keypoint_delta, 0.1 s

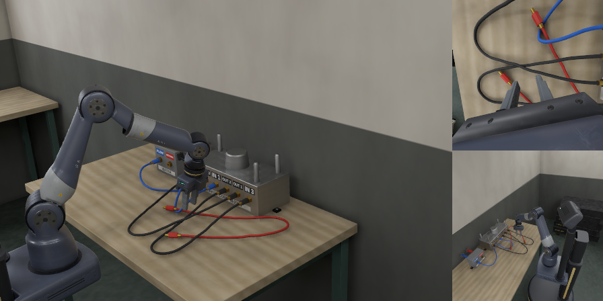R -172 840 1682, -21 97 15, 57 -1 82, 36. Base. Camera 938, -2 36 93, 100 6 0

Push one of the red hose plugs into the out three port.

R478509490508499474475499490 B500500500
